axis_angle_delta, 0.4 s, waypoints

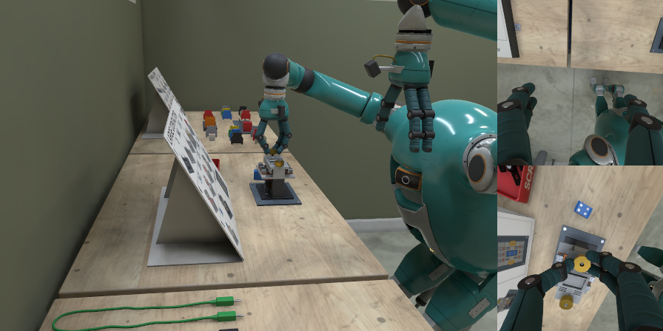R 521 -103 125, 0 -1 -100, -94 -35 0, 16, tips 0 -16 145, 12 16 146, -12 17 146. L 374 316 274, 0 0 -100, 0 -100 0, 126, tips 0 75 145, 12 -74 147, -12 -74 147. Base. Camera 761 980 443, -15 -94 -32, -99 15 3

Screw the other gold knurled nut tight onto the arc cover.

right position: 0.0 -0.2 0.1; rotation: 0.00 0.00 -1.00 51.8; gripper: 0.1; thumb: 0.0 1.5 -0.6; index: 0.0 -1.2 -0.4; middle: 0.0 -1.2 -0.4
left position: 0.0 0.0 0.0; rotation: -0.66 -0.75 -0.03 0.2
base: 0.0 0.0 0.0
